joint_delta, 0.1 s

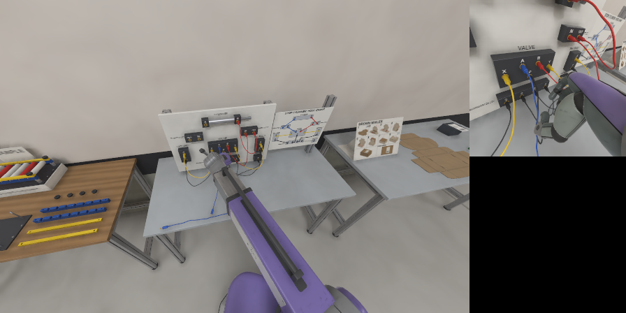R joints -41 88 108 -35 -57 92, 642 415 243, 24 36 -90, 86 -52 2, 12, tips 18 26 104, 17 70 106, 6 36 87, -9 31 78, -18 32 70. Torso joints 696. Base. Camera 36 190 920, 70 15 -70, 21 -98 0

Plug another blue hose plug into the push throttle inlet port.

R515483475567580385499t500500500i500500500m500500499r500499499l501500500 B500500500
